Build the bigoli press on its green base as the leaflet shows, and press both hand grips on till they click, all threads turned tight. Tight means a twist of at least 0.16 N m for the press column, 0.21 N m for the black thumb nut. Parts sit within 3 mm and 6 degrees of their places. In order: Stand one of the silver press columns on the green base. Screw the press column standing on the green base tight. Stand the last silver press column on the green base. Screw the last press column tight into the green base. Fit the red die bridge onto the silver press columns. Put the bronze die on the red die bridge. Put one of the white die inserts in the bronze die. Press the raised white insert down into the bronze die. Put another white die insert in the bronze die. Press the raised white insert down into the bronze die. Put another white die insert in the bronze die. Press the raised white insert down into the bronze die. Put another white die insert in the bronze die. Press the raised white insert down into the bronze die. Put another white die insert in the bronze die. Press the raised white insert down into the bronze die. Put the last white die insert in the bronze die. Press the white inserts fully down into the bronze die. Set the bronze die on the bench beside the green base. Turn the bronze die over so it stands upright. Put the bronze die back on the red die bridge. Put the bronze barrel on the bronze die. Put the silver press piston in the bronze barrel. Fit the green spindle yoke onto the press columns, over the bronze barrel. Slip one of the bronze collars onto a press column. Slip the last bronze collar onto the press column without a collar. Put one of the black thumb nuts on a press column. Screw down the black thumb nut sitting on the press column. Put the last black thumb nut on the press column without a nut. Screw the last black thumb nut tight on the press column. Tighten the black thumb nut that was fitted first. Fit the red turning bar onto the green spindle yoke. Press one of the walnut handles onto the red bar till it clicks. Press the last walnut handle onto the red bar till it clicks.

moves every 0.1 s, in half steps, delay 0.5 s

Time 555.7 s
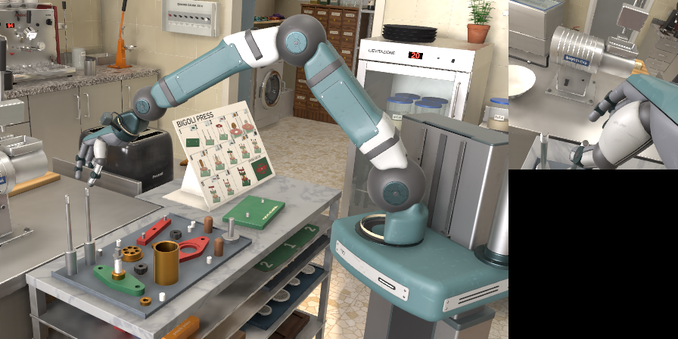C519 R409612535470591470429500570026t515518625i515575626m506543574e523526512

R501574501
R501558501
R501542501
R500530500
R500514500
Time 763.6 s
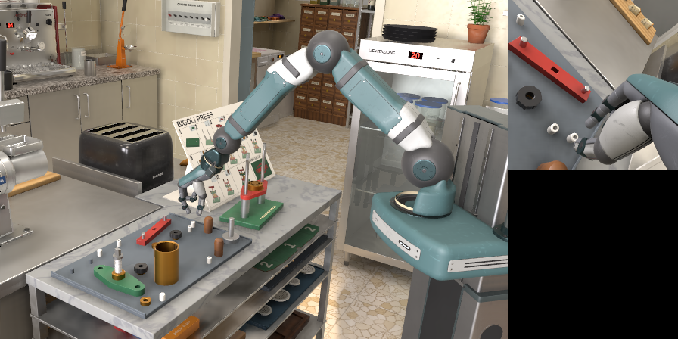C519 R465654593510599496409511541009t515529625i516563626m506544574e545536561

hold
hold
Rt500505500i500494500
hold
Rt500505500i501494500
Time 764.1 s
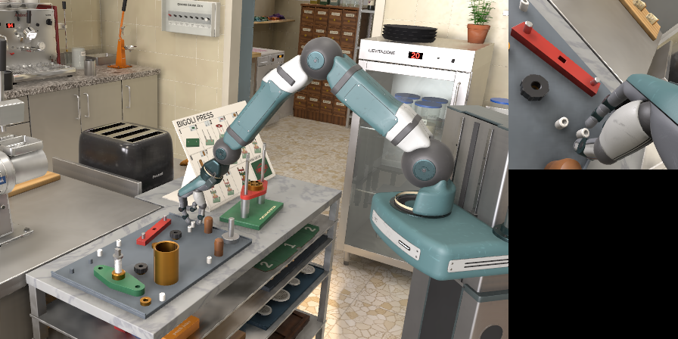C519 R465661593510599496409511541009t515529625i516563626m506544574e542540562

Rt500505500i501494500
Rt500503499i501496499
Rt500508497i501491496m500500498
Rt501513495i502487494m500500497
Rm500500497
Rt501513496m500500497
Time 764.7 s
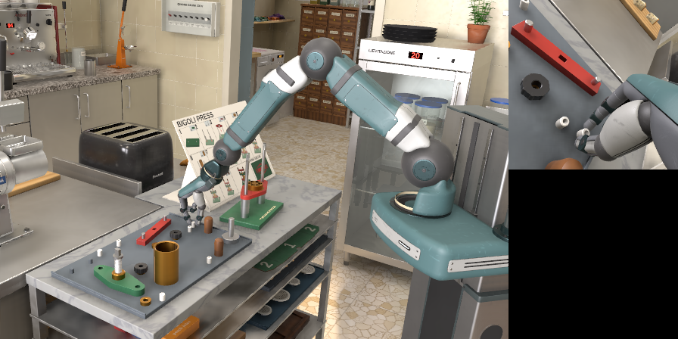C519 R465661593510599496409511541003t515533625i516558626m506544574e541540562

Ri502487496m500500497
Rt501509497i501491497m500500497
Rt501505499i501494499m500500497
Ri501494498m500500497
Rm500500497
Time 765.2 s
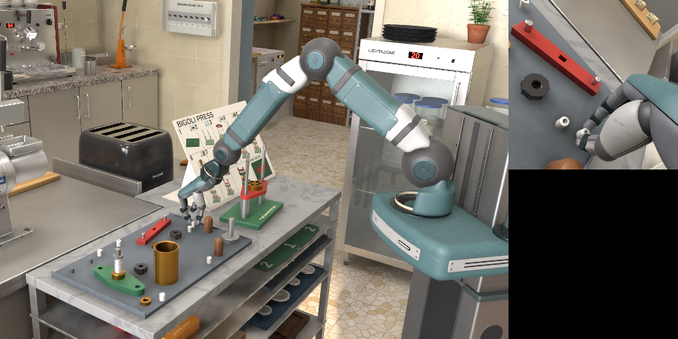C519 R465661593510599496409511541001t515535624i516556625m506544571e541540562

Rt501506498
hold
hold
hold
hold
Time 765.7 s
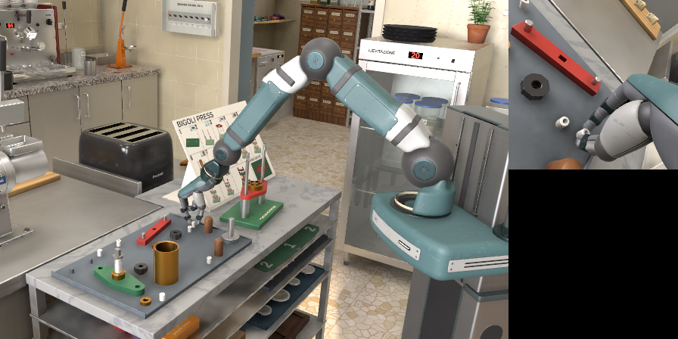C519 R465661593510599496409511541001t515534624i516557626m506544567e541540562

R500482500
R500460500
R502434499
R502414499
R501402502
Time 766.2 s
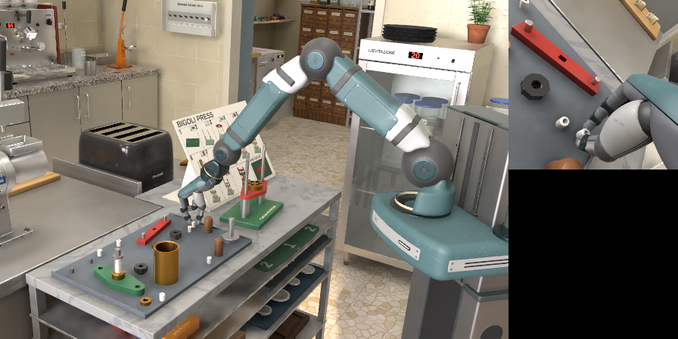C519 R465661593510599496409511541001t515534624i516557626m506544565e541540562

R505398504
R516400511500504500500
R529406523500508500500
R547422537499510498500t502507498
R560436551499514498500t502508498i501493498m500500499
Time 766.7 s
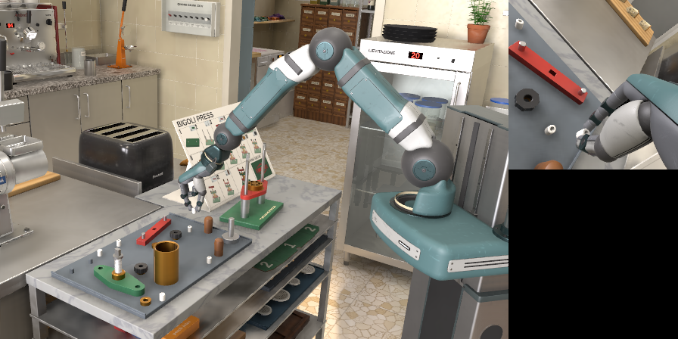C519 R465648593509599496409510541001t515534624i516557626m506544565e547533560

R570450558500516500500t502510498i501491497
R576462563500518500500t502511497i502490496m500500498
R580466565499520498500t502512497i502488496
R581468567499520498500t502513496i502487495
R581472567502520499500
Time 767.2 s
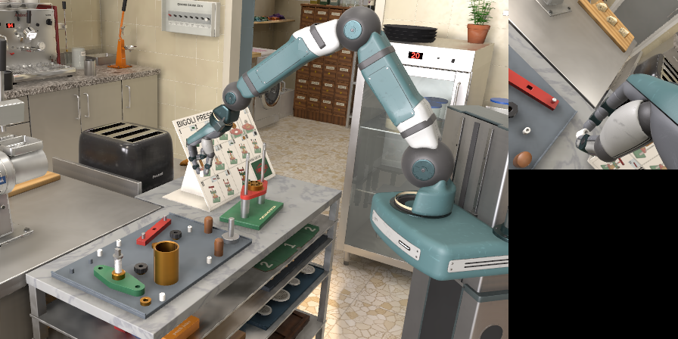C519 R472622597509599495412510546001t515534624i516557626m506544565e561521556

R579478566502520499500
R571502559499518498500m500501500
R561532552499516498500
R542564536500510500500
R523586521502504499500t501510497i502489496
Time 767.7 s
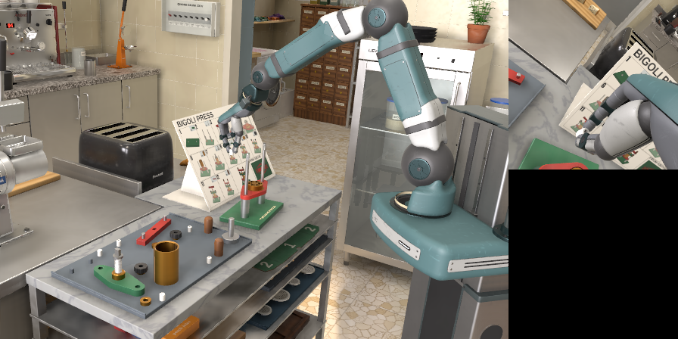C519 R492611613508599493421510560001t516535624i516557626m506544563e575514556

R512592509502502499500t501509497i502490497
R505586504t501505498i501494498
R503564500m500499501
R502542499500500500500
R500520500
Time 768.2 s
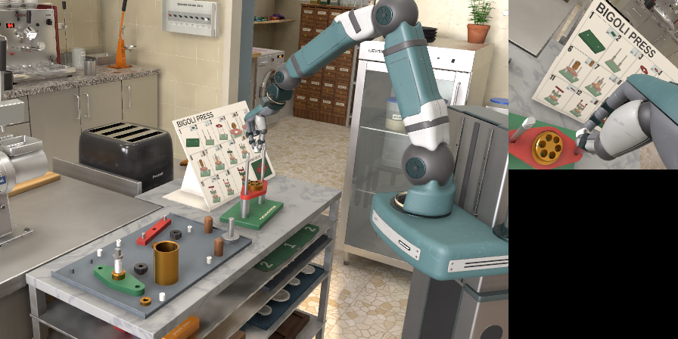C519 R508616627507599492431511572001t516535624i516557625m507545563e579514559

Rm500500501
hold
hold
R501506502
R501514504
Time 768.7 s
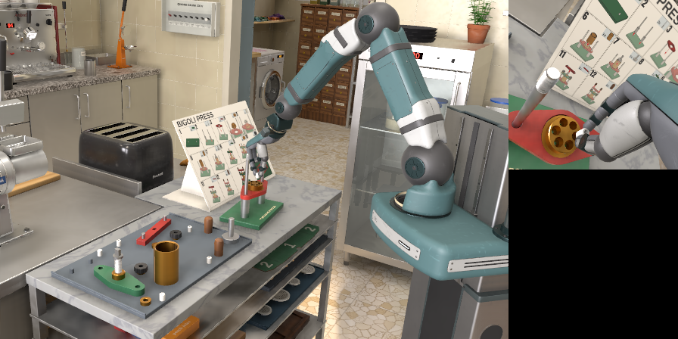C519 R510636628507599492432511572002t516534624i516557626m507545564e572519567

R498514504
R500512503
R500510500
R502510499t500507498
R500510500t500508498i501493498
R502510499t501510497i501492497m500500499
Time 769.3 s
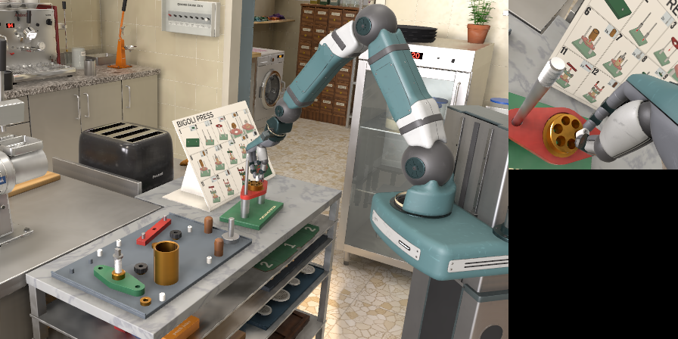C519 R510638629507599492432511573002t516534624i516557626m507545565e571520569

Rt501512497i501491497
Rt502513496i502490496
Rt501510497i501492497
R502508499t500503499i500497499
R502506499t500499500i500501500
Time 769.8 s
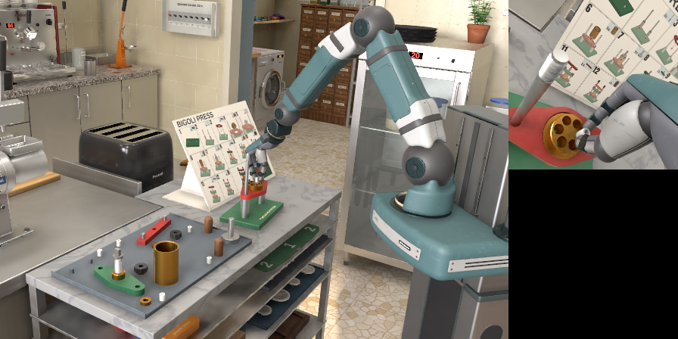C519 R510639629507600493432510573001t516534624i516556625m507545564e570521570

R502502499t500497500i500504500
R502498499500500500500t500497500
R503494498502500503500i499503500
R502490496506500505500t500499500i499504500m500500501
R502488496508500507500t500501500m500500502
R500488497506500505500m500497504
R500490497506500505500i500502501m500499507
R500492497506500505500t499500500m500501505
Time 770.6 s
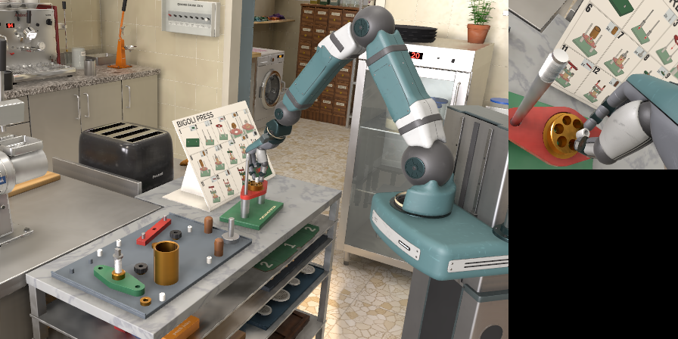C519 R510639629507600493432510573006t516530624i516559625m507545564e571521569

Rm500501504
R500498500501500502500
Rm499500502
Rt500504500i500494500m499500503
hold
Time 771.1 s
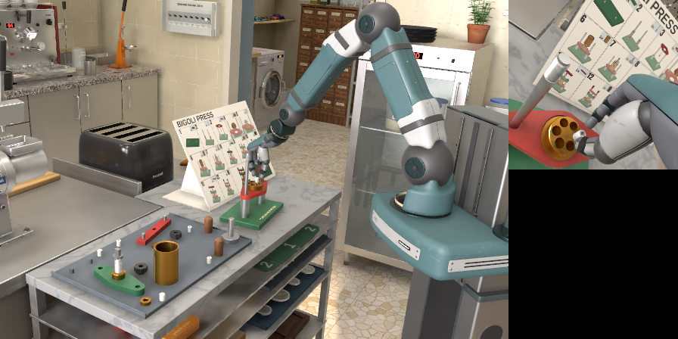C519 R510636628501600499432502573007t516531624i515563625m507543569e573519567

Rt500504500i500494500
Rt500504500i501493500
Rt500504500i501494499
Rt500504500i501494499
R500502500t500504500
R500508500t500504500
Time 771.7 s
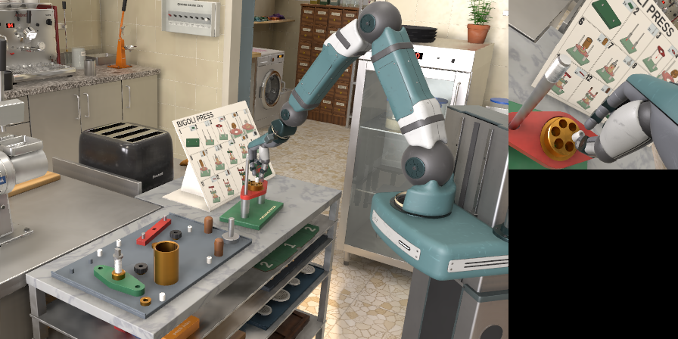C519 R510636628500600500432500573003t515533624i516559626m506544574e573518566

R502514499t500505500
R503518498t500503499i500496499m500500499
R504524495t501507497i501492497m501500497
R502530496
R504534495m500500497
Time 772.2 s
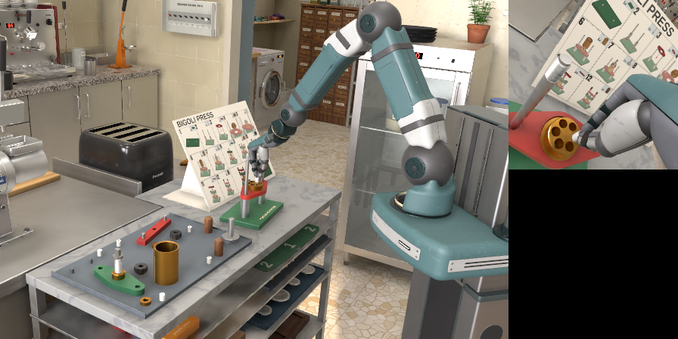C519 R510636628500600500432500573000t515538624i517552626m506544575e573518566

R505538496m500500497
R505540496m500500497
hold
Rm500500497
hold
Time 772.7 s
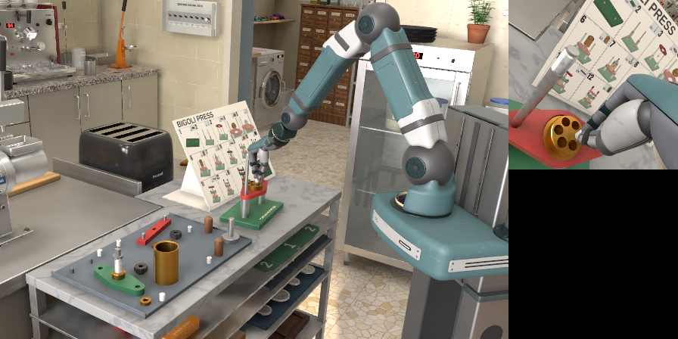C519 R510638628499600501432499573000t515540624i517552626m506544572e572519568

hold
hold
R506532495
R505536494
R505540494
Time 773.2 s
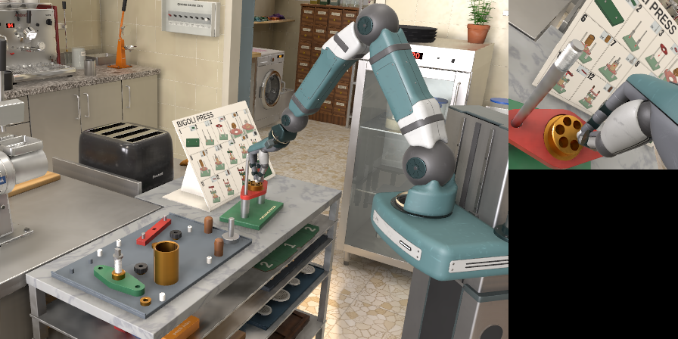C519 R510639628498600502432498573000t515539624i517551625m506544568e572520568

R506540495
hold
hold
R505530496
R503520498
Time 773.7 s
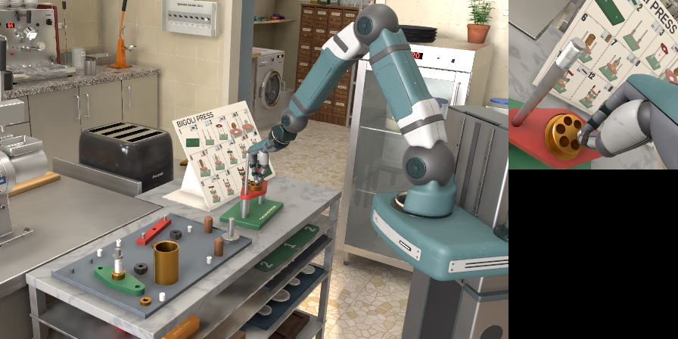C519 R510639628498600502432498573000t515539624i517551625m506544567e572520568

R502510499
R500498500
R500482500t501508498i501492498m500501499
R500460500t501508498i501491497m500501498
R502432499m500501498
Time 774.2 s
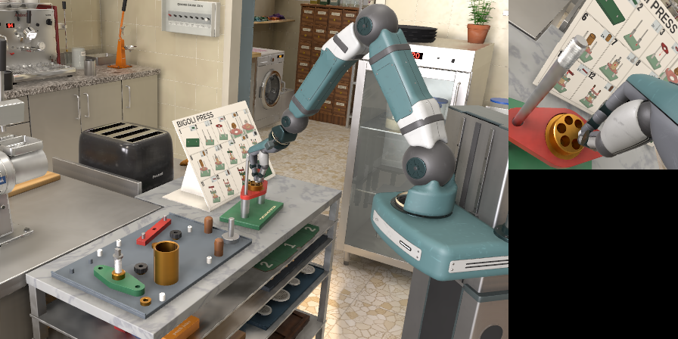C519 R510640628498600502432498573000t515539624i517550625m506544567e571520568

R500410500m500500498
R499398498m500500498
R494398495500498500500i501492497
R480414480500494500500t501504499i501497499m500500502
R462436466499490498500t500496499i499507500m500499507
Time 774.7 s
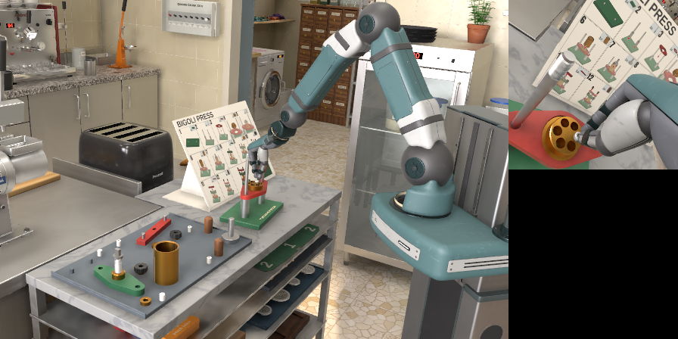C519 R510635628500600500432500573000t515540624i517550625m506544566e574518566

R444474447499484498500t500491500i498513500m500499509
R430506435500480500500t500491500m500500506
R423528430500478500500m500500502
R422536428500478500500m500500502
R423538425498480501500i500502500
